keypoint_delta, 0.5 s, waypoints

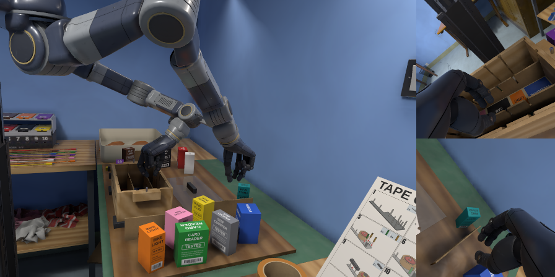R 101 293 807, 0 100 1, 71 -1 70, 15, tips 16 32 125, 24 62 125, 6 62 126, -10 40 66, -21 39 59. L -171 334 905, -6 100 -2, 90 6 43, 14, tips 15 -32 125, 24 -61 125, 6 -61 125, -10 -42 60, -22 -40 55. Base. Camera 462, 2 22 98, 100 -8 0

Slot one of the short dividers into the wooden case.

R499499511501500519511498481t500500500i500500500m500500500r500500500l500500500 L483458590495501501499498479t500500500i500499500m500500500r500501506l501502504
